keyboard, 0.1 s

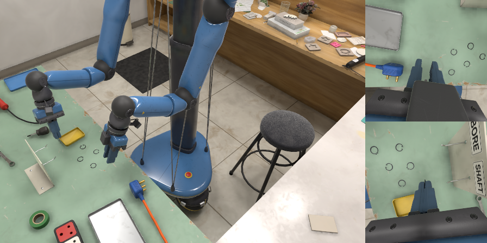R -480 852 747, 14 94 -32, -74 -12 -66, 1. L -247 832 626, -31 93 -21, -55 0 84, 20. Base. Camera 1018, 2 72 70, 100 -2 0

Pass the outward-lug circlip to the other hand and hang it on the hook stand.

R> a8 f1 s7 x1
